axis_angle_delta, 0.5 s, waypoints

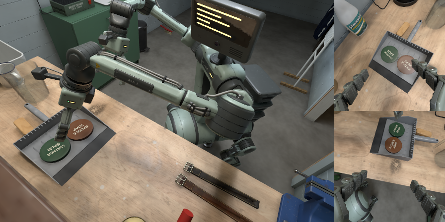R 558 57 138, 32 32 -89, 71 -71 0, 116. L 688 261 154, 47 -2 -88, -4 -100 0, 116. Camera 490 644 601, -19 -63 -75, -97 21 7

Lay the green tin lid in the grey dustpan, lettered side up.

right position: 0.0 0.0 0.0
left position: -0.2 0.0 0.0; rotation: -0.21 0.97 0.11 0.4
